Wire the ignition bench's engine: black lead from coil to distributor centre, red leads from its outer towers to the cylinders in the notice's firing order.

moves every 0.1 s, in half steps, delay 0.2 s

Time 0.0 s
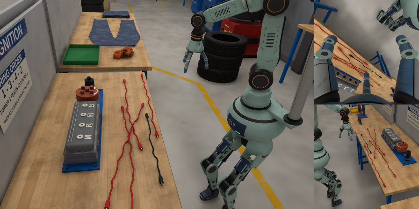C533 R557635564500600501544501410142t500418647i571541647m429541647e631541534

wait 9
R500502497t500501500i499500500m501500500
R498512483505504494500t500512500i490494500m510494500
R497524463509510486500
R493538440515516482500t500510499i491495499m509495499
R493550424524518481500t500507499i491495499m509495499
R494556417530518486500t500506500i490495500m510495500
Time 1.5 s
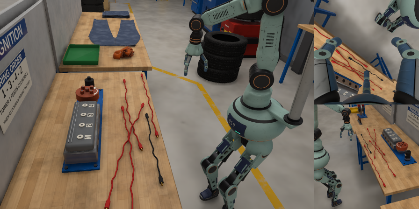C533 R557638560504600504540502409128t500428647i562536647m438536647e629542534

R495556412533516491500t500505500i490494500m510494500
R495558412535514498500t500506500i489494500m511494500
R497558414536512507500t500507500i490494500m510494500
R498558415535510514500t500508500i490494500m510494500
R498556415533506520500t500509500i490494495m510494495
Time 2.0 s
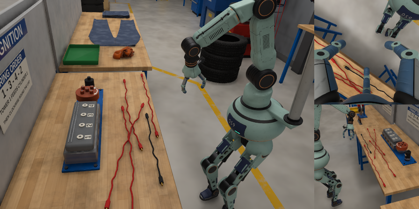C533 R555654537517593534526529408097t500439646i547527647m453527647e614546530

R498554418529502527500t500509500i490494492m510494492
R500550425523500532500t500509500i488493487m512493487
R502540442515498528500t500511495i490494490m510494490
R499528460509498521500t500512492i490494494m510494494
R498514480t500512489i492495498m508495498
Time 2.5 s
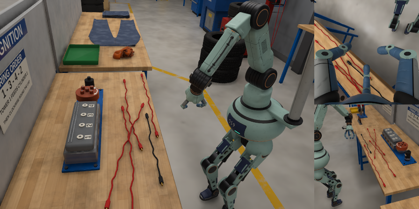C533 R553668515499582558513557419060t500453646i529517636m471517636e603554515

Rt500513491i495497500m505497500
R502500501499500502500
Rt500507497
Rt500505499m501500500
Rt500502501
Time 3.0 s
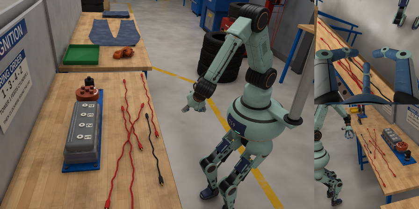C533 R553671512493580560509560421034t500472633i520512633m480512633e601556510

Rt500501499i490494494m510494494
Rt500502500i499500500m500499500
Rm498501501 B504497497
B510491492
B517485486
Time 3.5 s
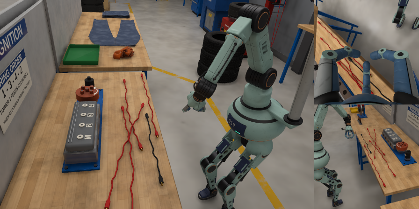C533 R553671512493580560509560421025t500476633i516509631m484509631e601556510

R493502502 B524479480
Ri501500500 B530474476
B534470472
B537467469
B539465467
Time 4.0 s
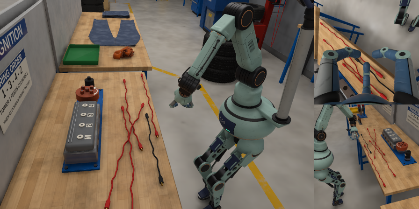C533 R536670522497580560504560420030t500477633i519511633m480511633e587556516

B540464466
B539464467
B538466468
B536468470
B532472474
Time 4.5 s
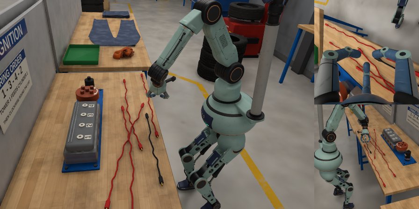C533 R507671544505580560494560420030t500477633i520511633m480511633e557556531

B526477479
B520482483
B514488488
B507494494
hold
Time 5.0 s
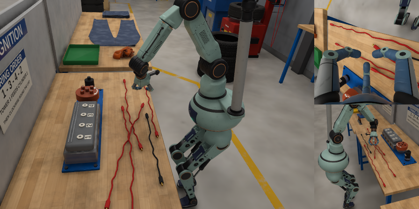C533 R489671561510580559487560421030t500477633i520511633m480511633e536556545

hold
hold
hold
hold
R500506500
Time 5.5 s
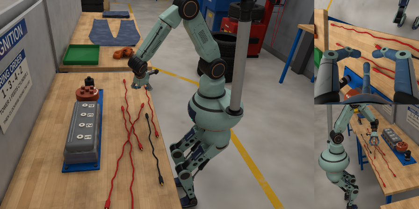C533 R489671562510580559486560421030t500477633i520511633m480511633e534556547

R503518500e502518501
R503534500e506536502
R503544500e503548503
R500548500500500500500e497548500
R497546500e497544500
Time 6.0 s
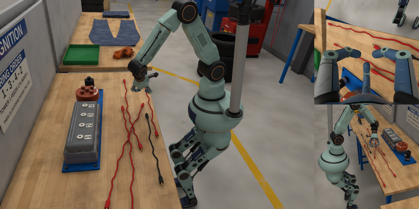C533 R489676562510580559486560421030t500477633i520511633m480511633e534560547

R497540500e502540501
R500536500e503538503
R500536500e502538501
R498538499e500538500
R498540499e500538500
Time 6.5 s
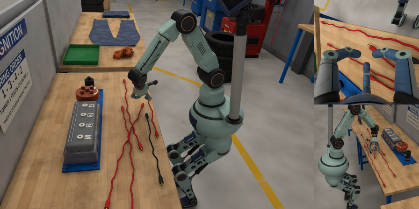C533 R489688562510580559486560421030t500477633i520511633m480511633e534572547

R500538500e502538501
R500526500e507532504
Re507516504
hold
hold
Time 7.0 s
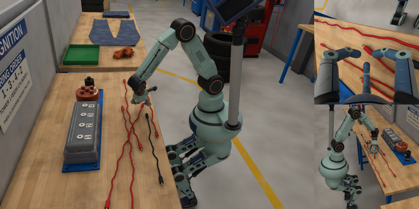C533 R489697562510580559486560421030t500477633i520511633m480511633e534583547

hold
hold
R498516512
R498530522
R498536522
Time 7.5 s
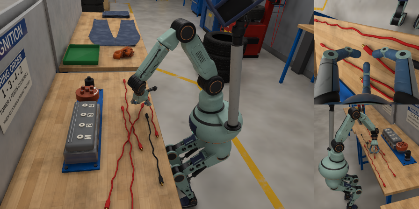C533 R488697562510580559486560421030t500477633i520511633m480511633e535583547

R497536519
R500532513
R501524508
R500512503
R502504501
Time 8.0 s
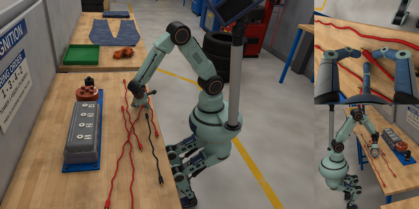C533 R488706567510580559487560421030t500477633i520511633m480511633e529587548

hold
hold
R500512500t500506500i495497500m504498500
R502520501
R502516501m504499500
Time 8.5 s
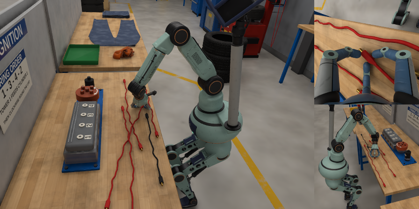C533 R488707568510580559487560421030t500477633i520511633m480511633e529588547

Rt500500499i495498500m505500501
Rt500499500i495498500m505499501
Ri499501500m501502500
Rt500503499i496501498m503501498
Rt500505498i495500497m505501497
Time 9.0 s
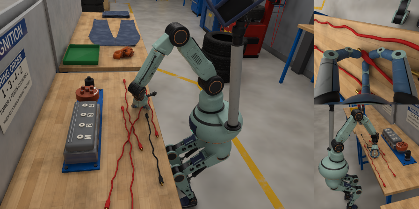C533 R488708567510580559486560421021t500478633i515506633m484505633e528588547

hold
Rt500504499
Rm504501499
R503510503
R502498504
R500484503
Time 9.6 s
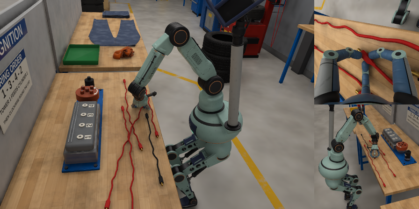C533 R488709567510580559486560421019t500480631i514506632m484505631e528588547

R502472501m505500498
R500464500t500501499i495499497m506499497
R500460500t500502499i494498496
R500462500i493498496m507498496
R500478500
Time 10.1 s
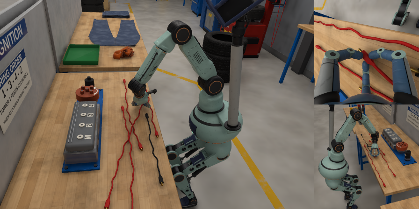C533 R488703568510580559486560421018t500482631i514506632m484507632e531585548

R498492499
hold
R500500500i493498496
R500498503499500502500t500502500i492498495m509497495
R495482509490510499500t500503499i490497494m510496494
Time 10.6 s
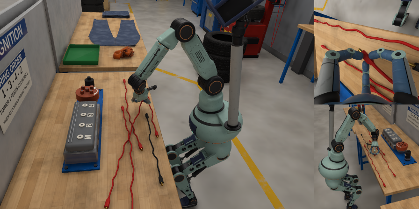C533 R488698568510580559487560421017t500483630i514506632m485507632e534583549

R493460518481522497500i489496493m511496493
R488436529469534500500
R486418538458542507500
R484408544450542516500i489497493m511497493
R480406543448538524500
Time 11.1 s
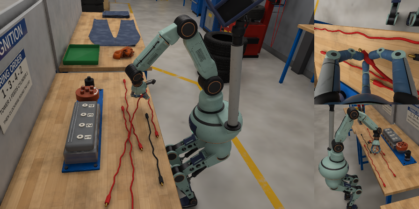C533 R487690571518587546474549417015t500484629i514506632m485506632e539579555

R467412533451532534500
R452420520454528542500
R431438502462524546500t500501501
R415456486468520544500i488497492
R405474473475518536500
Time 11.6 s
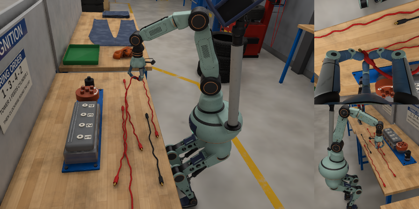C533 R479666579500600497441498420015t500485629i514506632m485506632e556571563

R403490463480516527500
R401498456481514523500
R402500455481514523500i488498492
R402502455481516520500m512497493
R404502456481516520500
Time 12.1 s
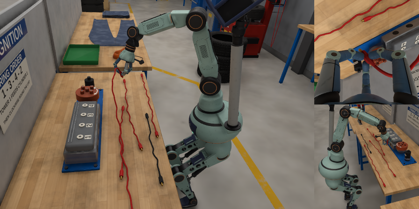C533 R453659572467592477435461435015t500485630i514506632m485506632e552573565

R404502453479516519500
R404502453480516517500t500500501
R408506454482516516500
R412510455483514511500i487499492
R424516457488510508500
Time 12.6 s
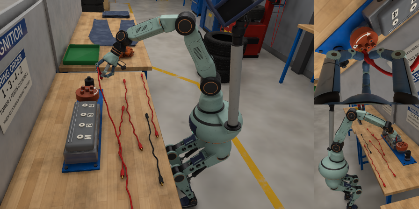C533 R426658560448579469436439453015t500485630i514506632m485507632e538580566

R436522462492506506500m511496492
R450524466i487500492
R462522471
R479514482i486500492
R492506494
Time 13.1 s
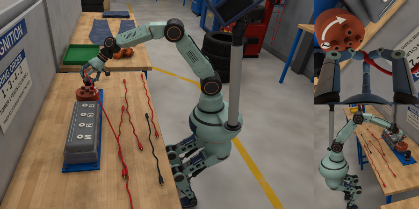C533 R406661551440572466437431464016t500484630i514505632m485508632e525589565

hold
Ri487501492
hold
hold
Rm511495493
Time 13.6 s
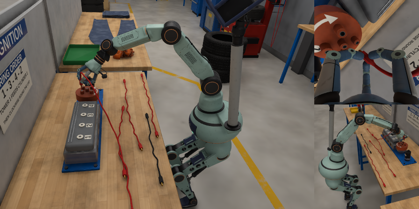C533 R403662549439572466438430464016t500484630i514505632m485508631e522591564

hold
Ri486501492
R501500498
hold
hold
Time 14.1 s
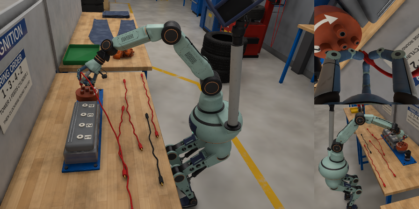C533 R403663549439572466438430464016t500484631i514506632m485507632e522591564

hold
hold
R503508497495500493500
R508518494489502488500
R508520494487502487500
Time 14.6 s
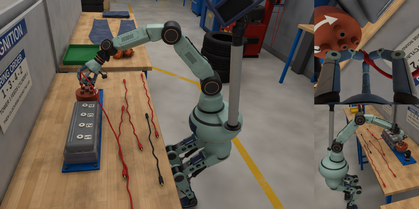C533 R403663548440572466437431465016t500484631i513506632m485507632e522591564

R508516494491500489500
R505508497495500493500
R501502498i487500492
Rm512497492
hold
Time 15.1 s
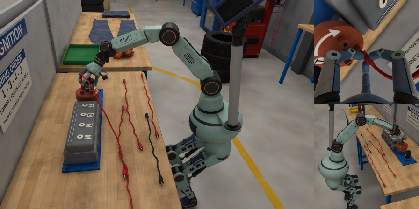C533 R405667547446574461431434470016t500484631i513507632m484507632e520593565

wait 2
R499500502
R497502503
R492506504
R487510503
R490510499
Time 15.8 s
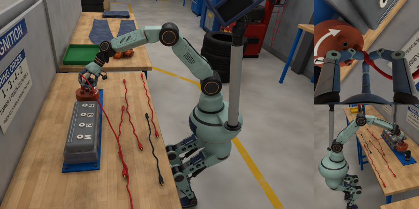C533 R404667547446574461431434470016t500484631i513507632m484507632e520594565

R498510499
R501514498t500499501
R500518497
R500522497i488498493m513496493
R501524498i489497494
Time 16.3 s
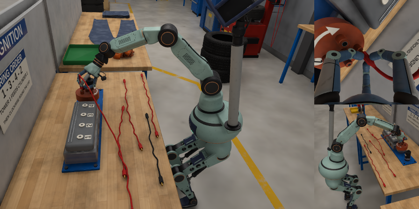C533 R403669547446574461431434471017t500484630i512509631m484508631e518595565

Rt500501499i489496494
Rt500499500m513497493
R500510497i489497494
Rt500499501
hold
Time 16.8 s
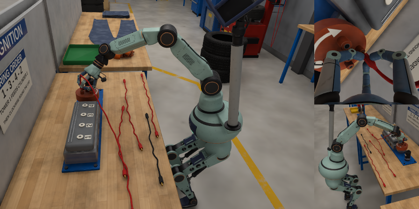C533 R403671547446574461431434470016t500485630i512509631m484508631e517596565

hold
R502510494
R504510493
R504514493m513497493
R502516494498500499500
R502516494
R502516494
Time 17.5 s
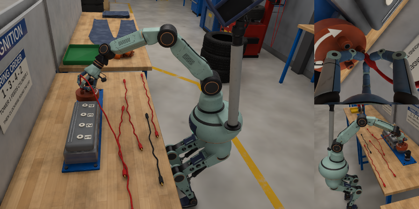C533 R403671547446574461431434470016t500486629i513509631m484508631e518596565

hold
Rt500496503
hold
R504516493
R505516491
R506520490t500500499i491493494m510494494
R505522491
R505522491
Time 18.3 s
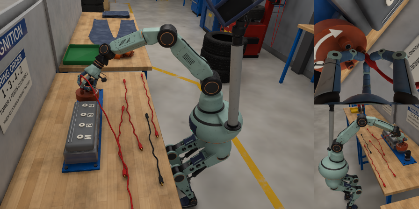C533 R403671547446575461431434470015t500487629i513509631m485509631e518596565

hold
R503520490
hold
hold
hold
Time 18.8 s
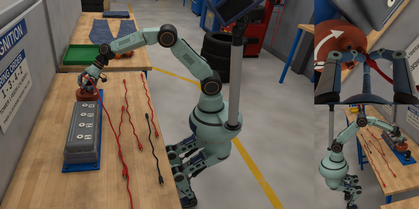C533 R404671547446575461431434469013t500490626i514507631m485509631e518596565

R502510491
R502500494
R504490495
R501482498
R499478502i490499495m509496495
R499480504
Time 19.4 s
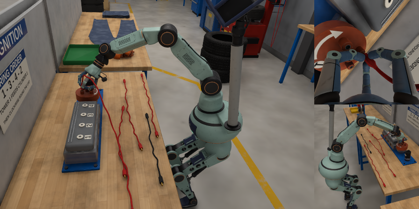C533 R404670547447575460431435470014t500487628i514504631m485507631e518596565

R500488503
hold
Rt500501499i490501495
hold
hold
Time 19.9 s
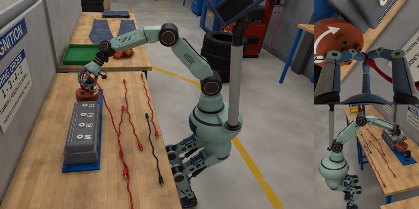C533 R404667547446574460431434470014t500487628i514504631m485507631e519594565

hold
Rm509496495
hold
hold
R503502497501500490500
R504508495501500480500
